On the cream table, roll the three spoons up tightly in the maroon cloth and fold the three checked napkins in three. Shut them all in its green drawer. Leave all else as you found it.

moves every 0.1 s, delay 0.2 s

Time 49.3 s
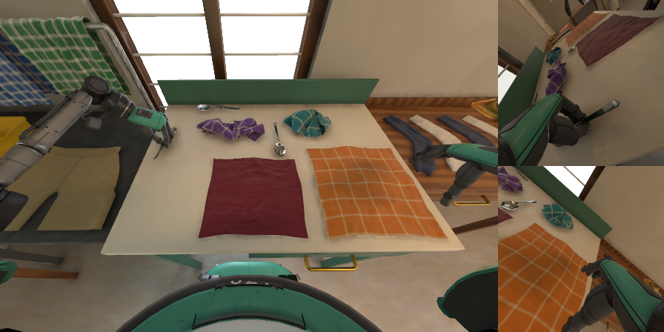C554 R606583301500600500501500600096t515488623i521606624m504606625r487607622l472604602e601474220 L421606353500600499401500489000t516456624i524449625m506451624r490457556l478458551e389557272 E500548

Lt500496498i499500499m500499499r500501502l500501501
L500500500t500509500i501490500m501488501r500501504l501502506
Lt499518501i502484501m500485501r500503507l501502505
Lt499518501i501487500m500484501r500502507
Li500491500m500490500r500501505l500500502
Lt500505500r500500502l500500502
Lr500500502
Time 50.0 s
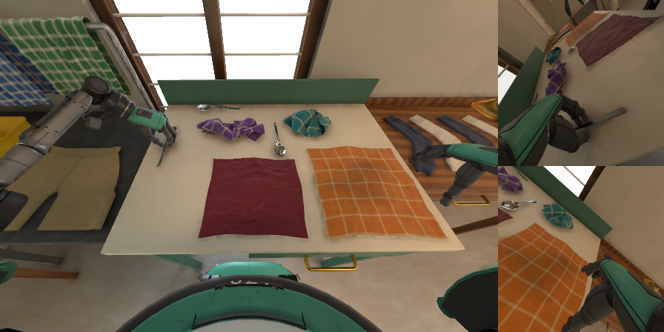C554 R606583301500600500501500600096t515488623i521606624m504606625r487607622l472604602e601474220 L421606353500600499401500489015t515468624i525437626m506439625r490459561l479461556e389557272 E500548

Lm500499500l500500502
hold
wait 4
L500497501t500503500i500496500m500496500
L499494502i500497500m500497500
L499492503t500507500i500493500m500493500
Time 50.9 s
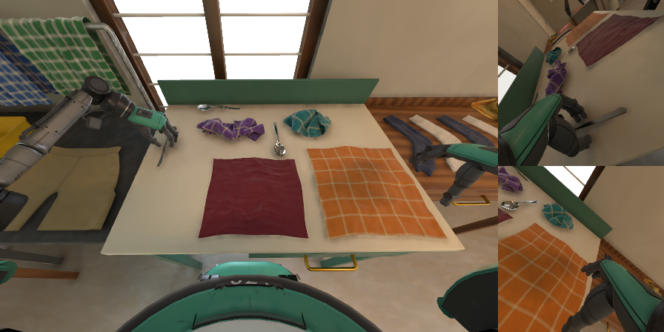C554 R606583301500600500501500600096t515488623i521606624m504606625r487607622l472604602e601474220 L421606353500600499401500489030t515476624i524431625m506431625r490460566l478461559e389557272 E500548

L499491504t500502500i499498500m500498500
L499492505t500506500i499494500m500494500
L499493506t500502500i500498500m500499500
L499494506t500507500i500493500m500494500
L499494507t500502500i500498500m500499500
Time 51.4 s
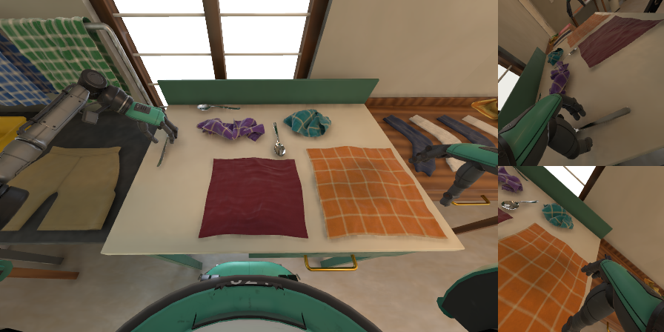C554 R606583301500600500501500600096t515488623i521606624m504606625r487607622l472604602e601474220 L421602355500600499401500489041t515481624i523425625m506425625r490460566l478461559e390556274 E500548

L499495509t501505500i500495500m500495500
L499495510t501502500i500499500m500498500
L499496510t500504500i500496500m500496500
L499496510t500502500i500498500m500498500
L499497510t500503500i500498500m500498500
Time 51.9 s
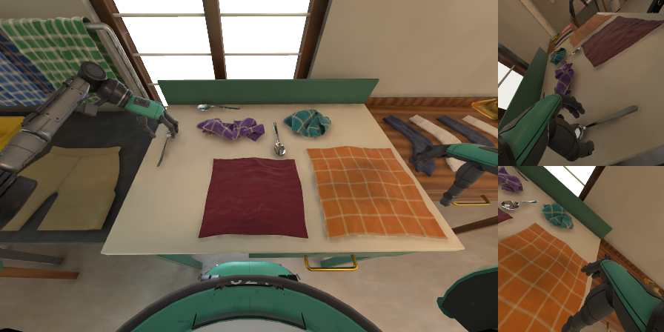C554 R606583301500600500501500600096t515488623i521606624m504606625r487607622l472604602e601474220 L420600359500600499401500489054t515487624i524419625m506419625r490460566l478461559e393555278 E500548

L499498510i500499500
L499499509t500501500m500499500
L500499508
L500499505
hold
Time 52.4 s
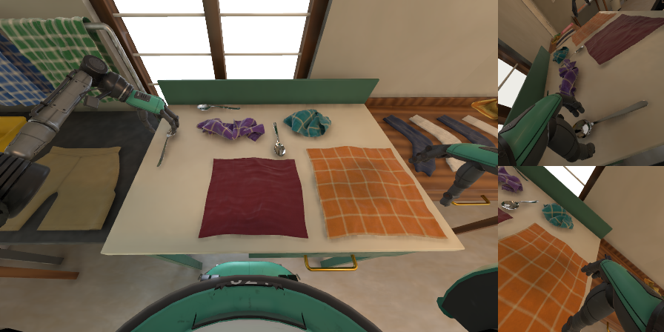C554 R606583301500600500501500600096t515488623i521606624m504606625r487607622l472604602e601474220 L420598364500600499401500489059t515491624i524416626m506416625r490460566l478461559e397553283 E500548

hold
hold
L501501502501503501500t500499500
L503503505501507501500
L505504507500509500500t500494500i500502500m500502500r500500499
L505504506500509500500t500499500r499500500
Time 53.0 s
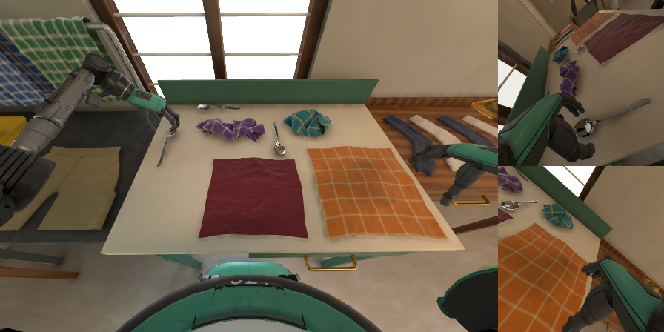C554 R606583301500600500501500600096t515488623i521606624m504606625r487607622l472604602e601474220 L420599366499600500400499492059t515490624i524416626m506416625r490460566l478461559e399552285 E500548

L504506504500507500500t500495500i500503500m500503500r500500499
L502507502501504500500t500502500i500501500m500501500r500500501
L500508501
L499508500500501500500i500499500m500499500
L500508500t500501500
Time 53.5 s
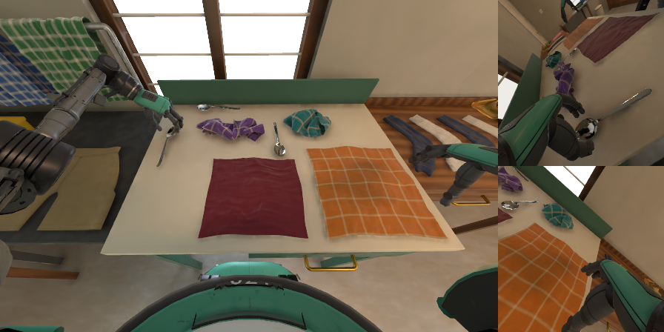C554 R606583301500600500501500600096t515488623i521606624m504606625r487607622l472604602e601474220 L422602368500600501400500503053t515487624i524419626m506419625r490460566l478461559e407549291 E500548

L500506500
L500504500
hold
hold
hold
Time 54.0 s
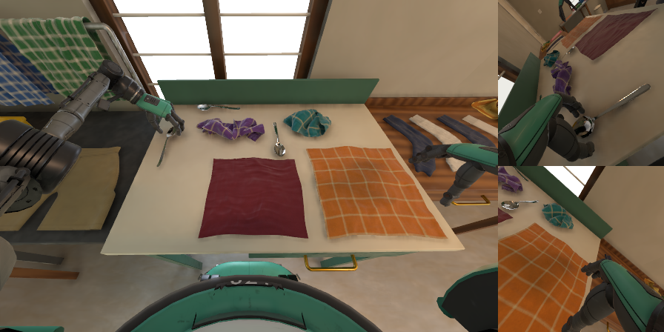C554 R606583301500600500501500600096t515488623i521606624m504606625r487607622l472604602e601474220 L422605368500600500400500504056t515489624i524418626m506418625r490460567l478461559e409549291 E500548

Lt500494500i500505500m500506500
Lt500489500i500511500m500511500
Lt500488500i500512500m500512500
Lt500489500i500512500m500512500
Lt500491500i500506500m500505500
Lt500497500i500505500m500505500
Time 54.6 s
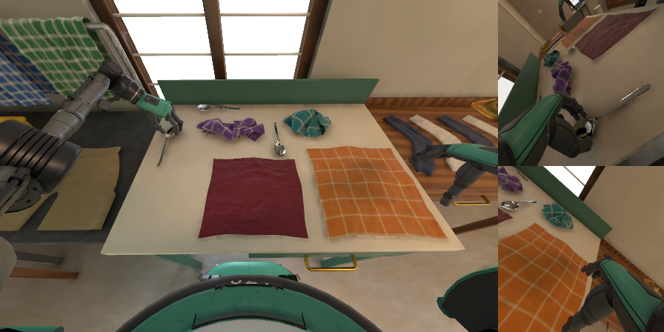C554 R606583301500600500501500600096t515488623i521606624m504606625r487607622l472604602e601474220 L422605368500600500400500504034t515478624i524429626m506429625r490460567l478461559e409549291 E500548

Li500502499m500501499r500500499
Lt500495498i500504499m500504499r500500498l501500499
Lt501489497i499506499m500505498r500500497l501500497
Lt501487496i499506498m500506498r500500497
Lr500500497
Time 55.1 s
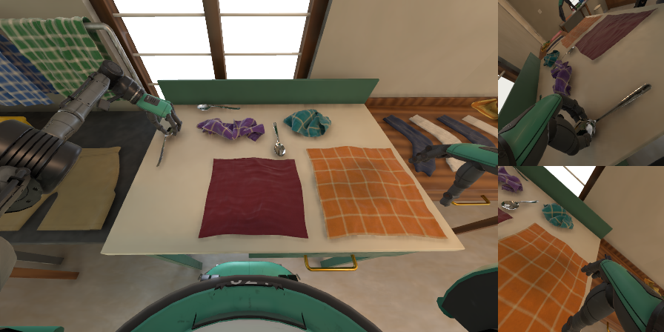C554 R606583301500600500501500600096t515488623i521606624m504606625r487607622l472604602e601474220 L422605368500600500400500504024t515474624i524435625m506434625r490460566l478461559e409549291 E500548

Lt500493499i500505499m500505499r500500497l501500498
Li500503500r500500497l501499498
Lt500498500m500502500r500500497l500499498
Lt499511503i501493502m500494502r500500502l500500502
Lt499513503i501492502m500492503r500501504
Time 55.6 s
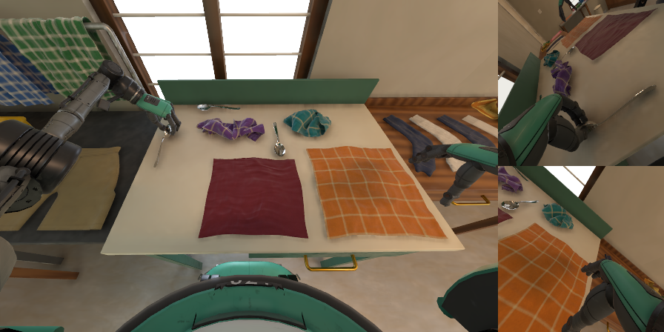C554 R606583301500600500501500600096t515488623i521606624m504606625r487607622l472604602e601474220 L422605368500600500400500504003t516460622i523443624m506442623r490460561l479460555e409549291 E500548

Lm500494502
Lt500503501r500500502l500500502
Li499500500r500499501
Li500501500m500501500r500499501l500500502
Lt500494500i500505500m500504500r500499502l500501502
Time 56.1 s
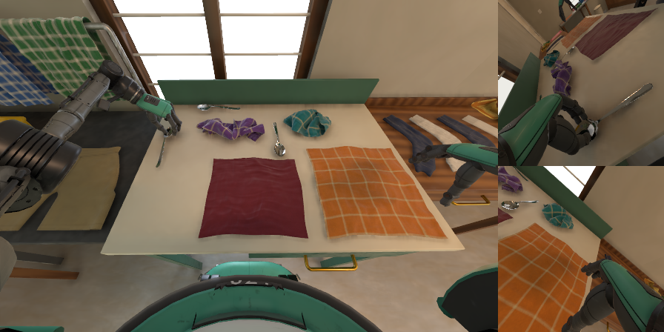C554 R606583301500600500501500600096t515488623i521606624m504606625r487607622l472604602e601474220 L422605368500600500400500504022t515472625i524435626m506435625r490461564l479460557e409549291 E500548

Lt500494500i500506500m500505500
Lt500494500i500506500m500506500r500500501
Lt500495500i500506500m500506500
Lt500495500i500506500m500506500
Lt500495500i500507500m500506500
Lt500494500i500506500m500506500
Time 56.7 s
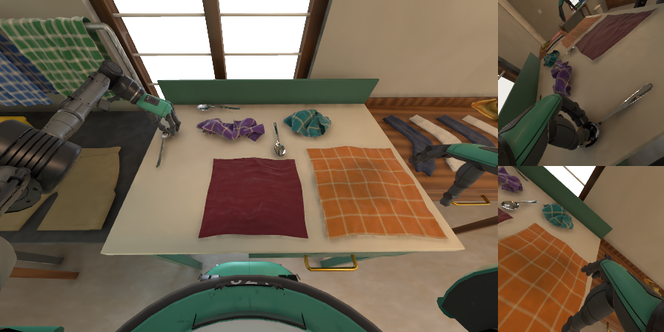C554 R606583301500600500501500600096t515488623i521606624m504606625r487607622l472604602e601474220 L422605368500600500400500504008t515465625i524442626m506442626r490460566l479461560e409549291 E500548

Lt500497499i499503499m500501499
Lt501491496i498505497m500503497r500500498l500499499
Lt502484493i498507496m499506496r500500497l501500497
Lt503481492l501499497
Lt503481493i498508496m499507497r500500497
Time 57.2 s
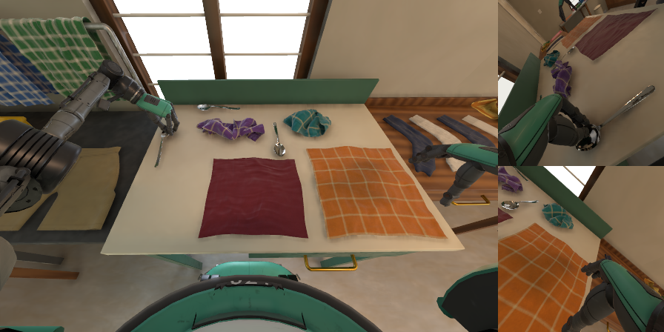C554 R606583301500600500501500600096t515488623i521606624m504606625r487607622l472604602e601474220 L422605368500600500400500504000t515462625i524448626m506447626r490460566l479461560e409549292 E500548

Lt502483494m499508496r500500497l501500497
Lt502485495m500509496l500500498
Li498510496r500500497l500500498
Lt502485494r500500497l500500498
hold
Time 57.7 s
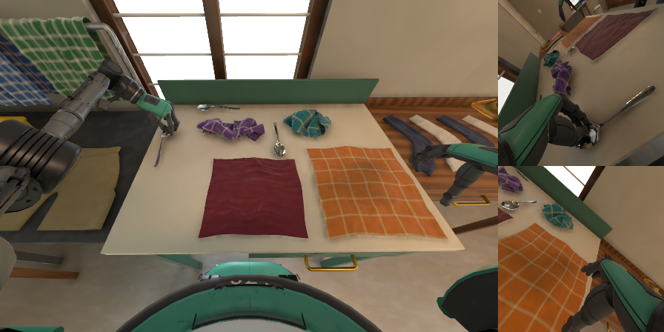C554 R606583301500600500501500600096t515488623i521606624m504606625r487607622l472604602e601474220 L422605368500600500400500504000t515458624i524447626m506447625r491460561l479461555e409549292 E500548

Li497510496r499499498l500499498
hold
L500500500
L500497499m498509495r500499499l500499499
L500495499
L501492499
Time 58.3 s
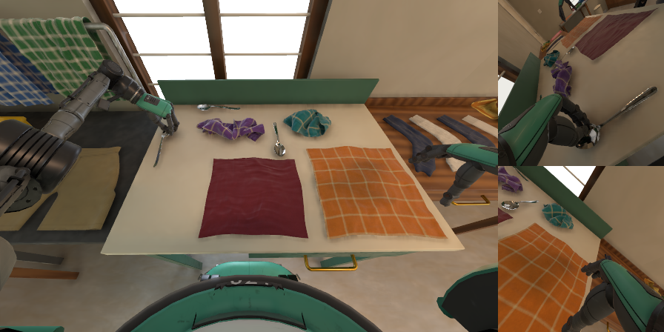C554 R606583301500600500501500600096t515488623i521606624m504606625r487607622l472604602e601474220 L422605368500600500400500504000t515459624i524447626m507447625r490459558l479459552e409549292 E500548

L501491498r500499499
L501491498
L502492497
L503492497
L504493495
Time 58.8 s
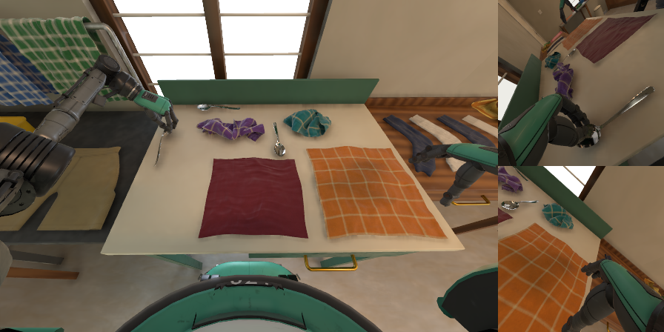C554 R606583301500600500501500600096t515488623i521606624m504606625r487607622l472604602e601474220 L422601367500600500400500504000t515459624i524448626m506448625r490458556l478459551e406550290 E500548

L504493495
L506494494
L506495494
L506496493
L506497494
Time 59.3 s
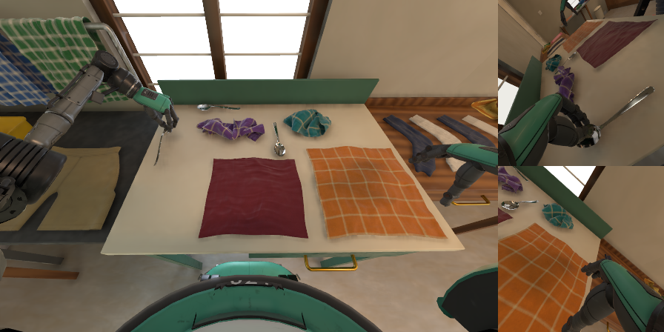C554 R606583301500600500501500600096t515488623i521606624m504606625r487607622l472604602e601474220 L424598365500600500400500504000t515459624i524448626m506448625r490458556l478459551e403551287 E500548

L505498495
hold
hold
hold
L503499496500497500500
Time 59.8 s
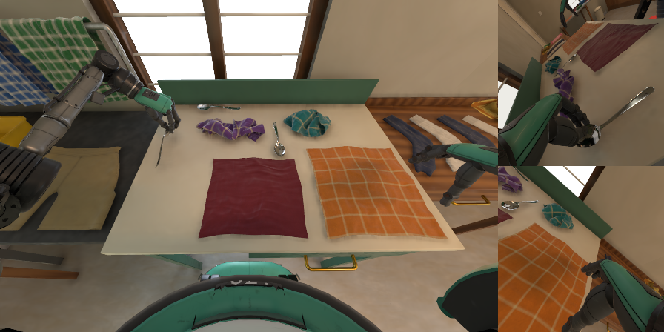C554 R606583301500600500501500600096t515488623i521606624m504606625r487607622l472604602e601474220 L427597362500600500400500504000t515459624i524448626m506448625r490458556l478459551e400553285 E500548

L506499491500494501500
L508499488500492502500
L509498487500491501500
L509498486499491501500
L509499485499490501500
L511499485499490502500
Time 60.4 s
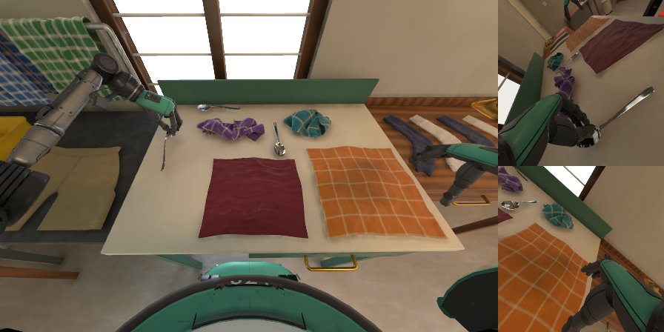C554 R606583301500600500501500600096t515488623i521606624m504606625r487607622l472604602e601474220 L430596358498600501400498494000t515459624i524448626m506448625r490458556l478459551e395556279 E500548

L512499484499489502500
L513498484499488501500
L513499483500488501500
L514499482499488501500e487497484
L515499482499487502500
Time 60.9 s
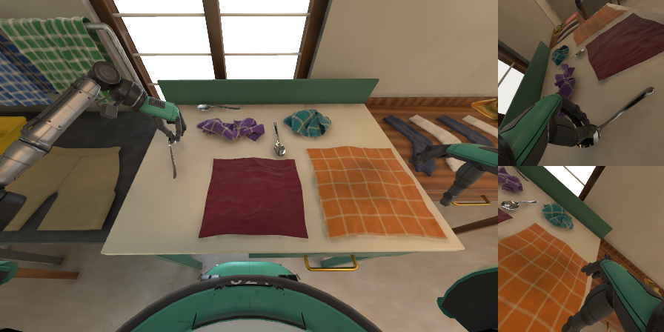C554 R606583301500600500501500600096t515488623i521606624m504606625r487607622l472604602e601474220 L435596351495600498403494475000t515459624i524448626m506448625r490458556l478459551e388558271 E500548

L516499482499486502500
L516500481499486502500
L517500481498486501500
L517500481498485501500
L518499481498485502500
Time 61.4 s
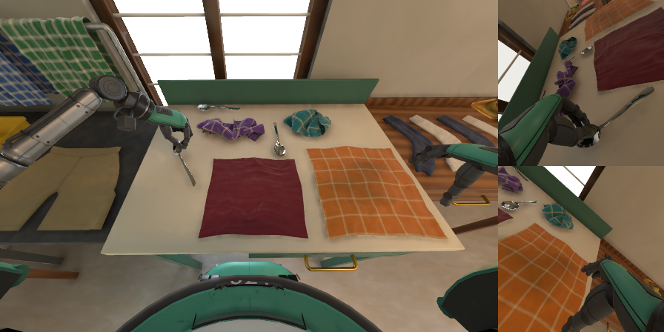C554 R606583301500600500501500600096t515488623i521606624m504606625r487607622l472604602e601474220 L443596341492600496412491454000t515459624i524448626m506448625r490458556l478459551e383556263 E500548

L518499480499485502500t503484494i497510496m500507497r500499499
L520499480499485502500
L521500480498484502500
L522500480497483502500
L524501479497482501500
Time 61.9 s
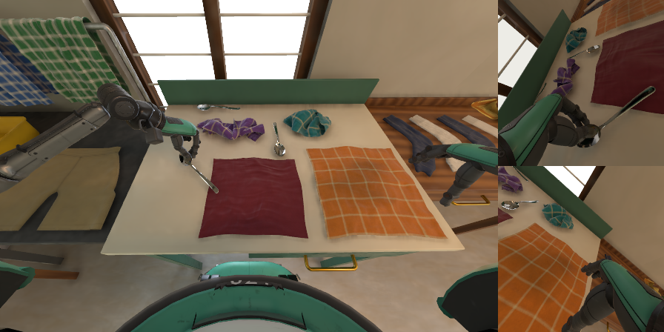C554 R606583301500600500501500600096t515488623i521606624m504606625r487607622l472604602e601474220 L452596331490599491427487433000t515459624i524448626m507448625r490457556l478459551e381556260 E500548

L526501478497481501500
L527501477497480501500
L527501477496480502500
L527502478496480501500
L526502480497482501500
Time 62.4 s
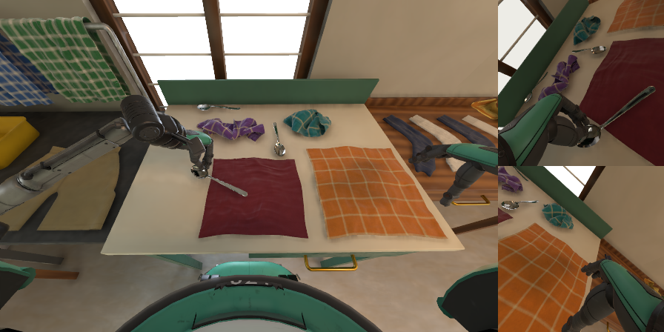C554 R606583301500600500501500600096t515488623i521606624m504606625r487607622l472604602e601474220 L464596320492598484452482414000t515459624i524448626m507448625r490457556l478459551e385561263 E500548

L524503481497483501500
L522502483497485501500
L519502485497487501500
L516503488498490501500
L513503491499492500500
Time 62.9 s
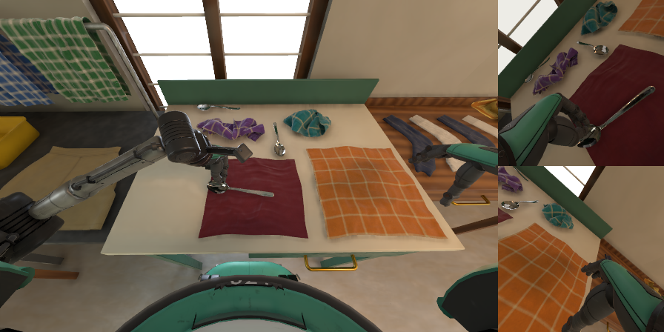C554 R606583301500600500501500600096t515488623i521606624m504606625r487607622l472604602e601474220 L477597310496597477482476405000t515459624i524448626m507448625r490457556l478459551e397570270 E500548

L509503493499494500500
L506503495
L504504497
L503504498500499500500
L502505499
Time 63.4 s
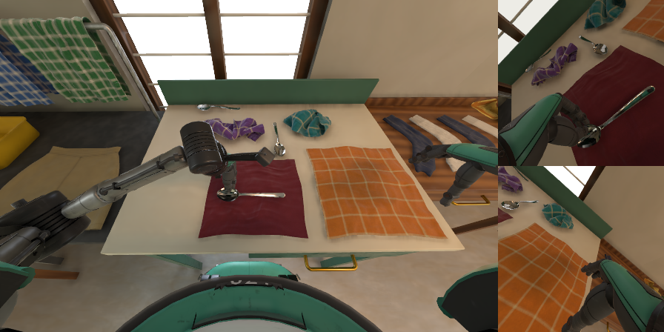C554 R606583301500600500501500600096t515488623i521606624m504606625r487607622l472604602e601474220 L483599305499597474494474404000t515459624i524448626m507448625r490457556l478459551e404574273 E500548

L502505498500499500500
L501505499
L501505499
L500505500
L500504499
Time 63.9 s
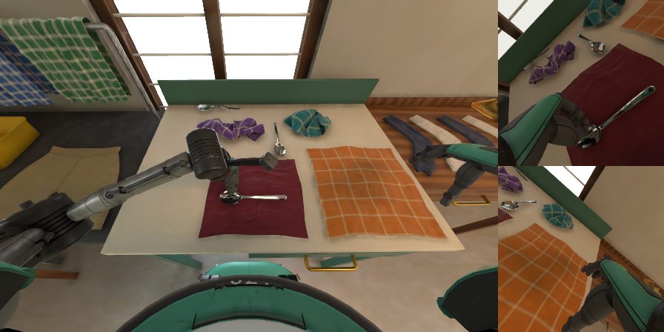C554 R606583301500600500501500600096t515488623i521606624m504606625r487607622l472604602e601474220 L484601304499597474496474404000t515459624i524448626m507448625r490457556l478459551e405575272 E500548

L500502500
hold
hold
hold
L500501500t501492497i499505498m499504498
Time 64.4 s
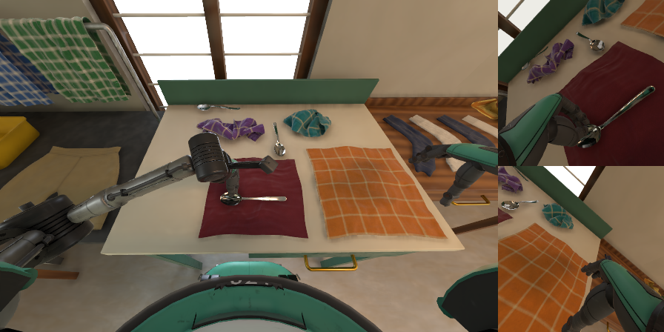C554 R606583301500600500501500600096t515488623i521606624m504606625r487607622l472604602e601474220 L484603304499597474496474404000t515459624i524448626m507448625r490457556l478459551e405575272 E500548

Lt499500500i500501500m500501500
Lt500501500i500499500m500499500
L500500500t500501500i500498500m500498500
Lt500501500i500497500m500497500
Lt500502500i500497500m500497500
Lt500506500i500493500m500493500r500500503l500501502
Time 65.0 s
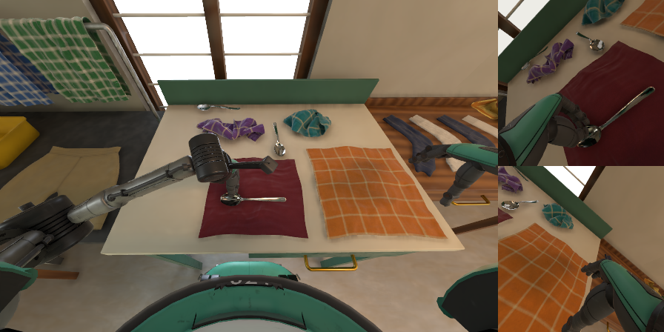C554 R606583301500600500501500600096t515488623i521606624m504606625r487607622l472604602e601474220 L484604304499597474496474403000t515461625i524447626m507447625r490457556l478459551e405575271 E500548

Li499494500r500501504l500502505
Lr500502507l500501504
hold
Rr500499500 Lr499500503l500500502
Ri501500500m501500500r500482501l500495503 Lr500500502
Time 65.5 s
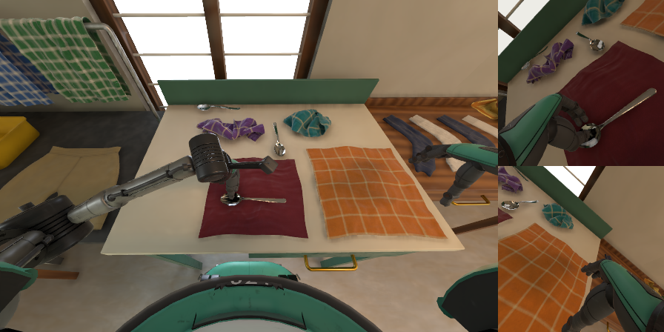C554 R606583301500600500501500600096t515488623i521606624m504606625r487607622l472604602e601474220 L484604304499597474496474403013t515467624i524439626m507439625r490459560l478460555e405575271 E500548

Ri502500500r501452490l503467506 Lr500500502
Ri502500500m502500500r502438461l507440489 Lr500500502l501500502
Rr502456449l507443460 Lr500500502
Rr501482461l502470455
Rr501498481l500495471 Lr500501501l500501501
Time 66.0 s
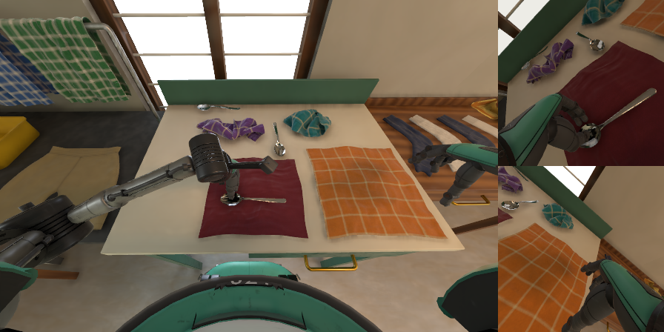C554 R606583301500600500501500600096t515488623i523605624m505606625r488557610l476569608e601474220 L484604304499597474496474403014t515467624i523439626m507439625r490459565l478460557e405575271 E500548

Rl501501489
Rt500501500m500499500r500500495l501500495
Rl501500497 L500497499500499500500e499497503
R500499500i501499501m500498500 L500493499t500501500
Rt500501500 L499490500
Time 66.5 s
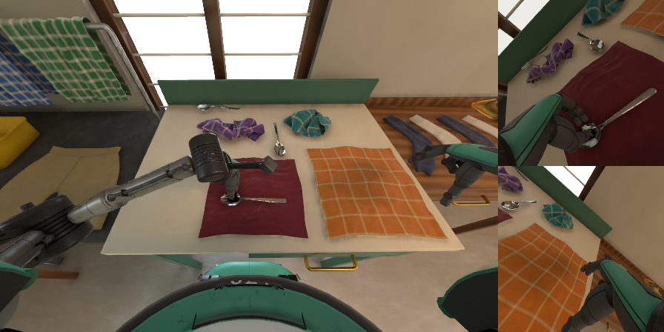C554 R606583301500600500501500600096t515488623i523606624m506606625r490540568l479539561e601474220 L484604304499597474496474403014t515467624i523439626m507439625r490460566l478461559e405575271 E500548

R499499500500499500500t500502501i500497501m500498500 L499490500i500499500m500499500
R499499501500498500500t500501501i500499500 L499489500501500500500
R498499501t500502501i500499500m500498500 L500489500
R498499501500498500500m500498500 L500488501
R498499501500497500500t500503501m500498500 L499488501501500500500t500501500e499491508
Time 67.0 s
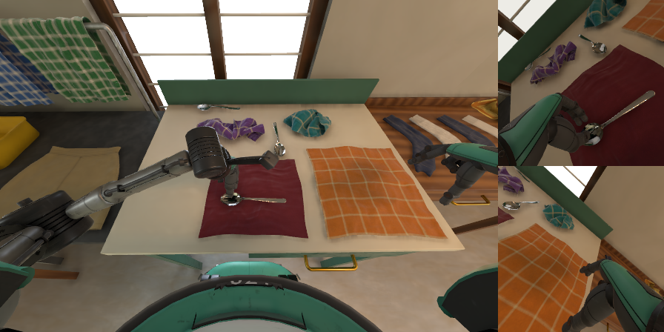C554 R606583301500600500500500600096t515490624i524601626m506604625r490540566l479539560e601475220 L484599304499597475497475403015t515468624i523438626m507438625r490460566l478461559e405574273 E500548

R496499503501496500500t500504501i500505499 L497488503502500500500e494485510
R494500504501495500500t500512503i500501500m500494501r500501498l500500498 L495487506502499500500i500499500m499499500e491481510
R489500507500493500500t500503500i500501499m500496500r500501500l501500500 L492486513503499500500e491483507
R485500511500491499500t500501499i500499499m500495500r500500501l500500501 L488485519504499500500m500499500
R480501514500489499500i500500499l500500501 L484485526504499500500
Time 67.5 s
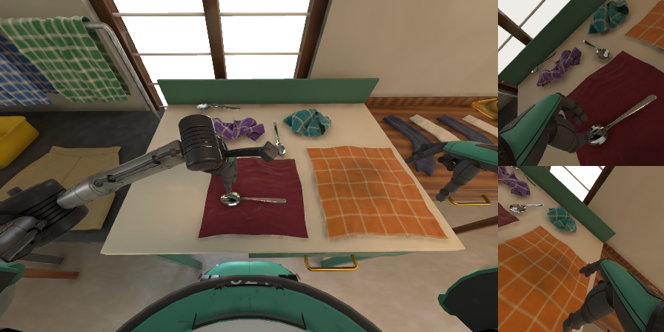C554 R604583303500600500494500600089t515496625i524600626m506600625r490540565l479539559e603476219 L483593305499597477497477403016t515469625i523438626m507438625r490460566l478461559e403569277 E500548

R475500517500487500500t500501499i500500498m500496500 L481484531505499500500
R471500519500485501500t500503500i501498499m500499500 L479484537506499500500
R468500521500483500500t500511501i500501500m500494500r500500498l501500498 L477484540507499500500t500501500i500499500m500499500
R466501523500481500500t500501500i500503499m500499500r501500500l501500500 L475485544508499500500
R463501524500480500500t500503500i500497499m500495500 L474486547509499500500
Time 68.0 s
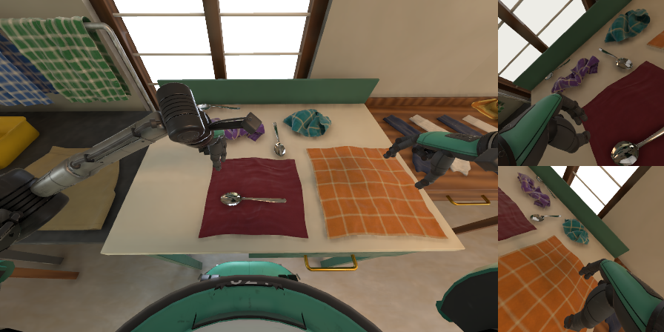C554 R595583309500600500476500597082t515498624i523596627m506594625r490540566l478539560e606479225 L476586317500599484499484401017t515469624i523437626m507437625r490460566l478461559e398562278 E500548

R462501524501481501500t500501499m500496500r500500501l500500501 L474488548509499500500
R462501523501481501500i500496498m500495500e511521527 L476489547508499500500e493489499
R462501521500481501500t500503500i500494499m500495500e510522528 L479492544508500500500
R464501520500482500500t500505500i500490500m500495500e507521529 L482495541507500500500t500501500
R464502518501482500500i500495500m500495500e503519530 L484498539507500500500
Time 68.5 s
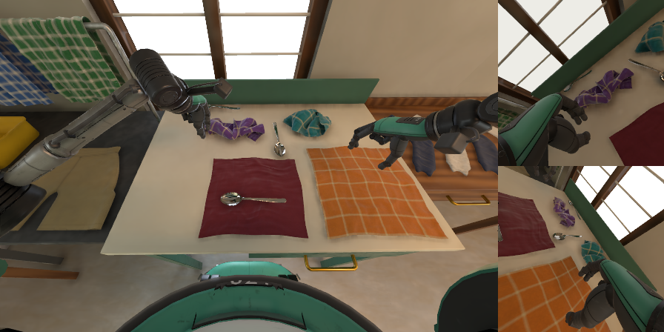C554 R575584322500600500443500582070t515505624i523592626m506588625r490540566l479539560e611486239 L463579343500600498500498400019t515470625i524436626m507436625r490460566l478461559e393557277 E500548

R464502517501482500500t500504500i500496500m500495500 L486499538507500500500
R463503516500482500500t500504500i500496500m500495500 L488502538507500500500
R461504517500482500500t500504500m500495500 L489504538507500500500i500499500m500499500
R460505517501481501500t500504500i500495500m501496500 L489505538507500500500
R460505516501481501500t500504500i500495500m501495500 L489506537507500500500
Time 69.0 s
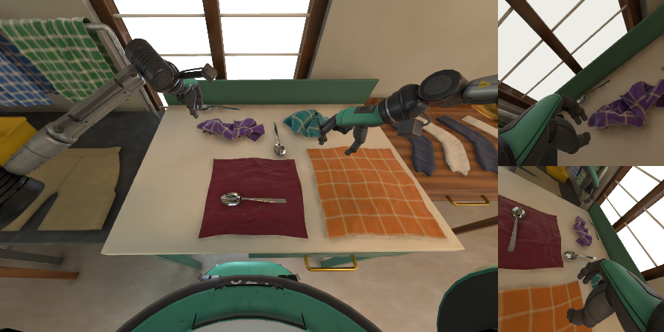C554 R556585331501600499419501559056t515511624i523583626m506580626r490540566l479539560e612495255 L454578364500600510500510400020t514471625i524436626m507436625r490460566l478461559e394555279 E500548

R461506515500482501500t500504500i500495500 L491506535507500499500
R462506514500483500500t500504500i500494500m500496500 L492507533506499499500
R465507512500485501500t500504500i500495500 L494508531506500500500
R469506510501486501500t500504500i500495500m500496500 L495508528505500500500
R475507508501488501500t500504500 L497508523504500500500
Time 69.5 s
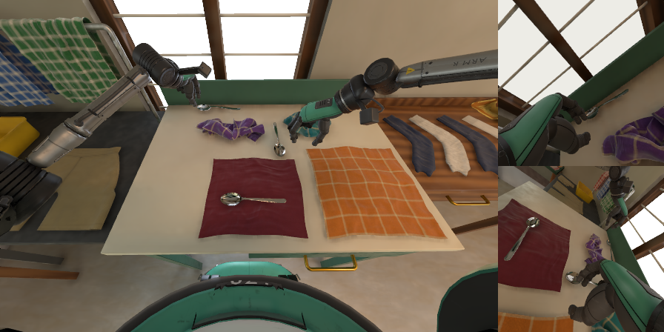C554 R536588339501600500405501530043t515517624i523575626m507574626r490540566l479539560e602501274 L449581383500598520500520402021t514471625i524435626m507435625r490460566l478461559e399557282 E500548

R479506506500490500500t500504500i500497500m500497500e487514517 L498508519
R483507504500492500500t500505500e489513514 L499508515
R487506504500493500500t500508499i500495499m499495499r500500499l500500499e491509510 L500509512501500500500
R490506503500494500500t501518495i499489497m499490496r500500497l500500497e491507509 L501510510
R491507502500495500500t500502500i500498500m500498500r500501500l501500500e490506509 L500513508
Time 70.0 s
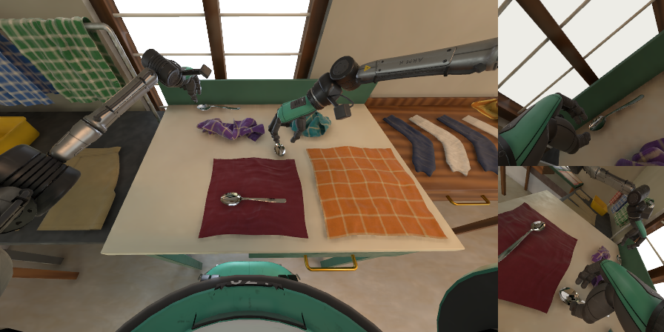C554 R524592343500600500401500510032t515523624i523569626m507569626r490540566l479539560e594507284 L447585395500597525500525403021t514471625i524435626m507435625r490460566l478461559e405557286 E500548

R492508501500496500500t500500501i500500501m500500501l500500501 L500514507
R493507501500497500500t499493502i501504501m500504502r500500502 L500514507
R495505502501497500500 L500513506e504500502
R496506501t500499500m500501500 L500514504
R497506500500498500500 L501513503
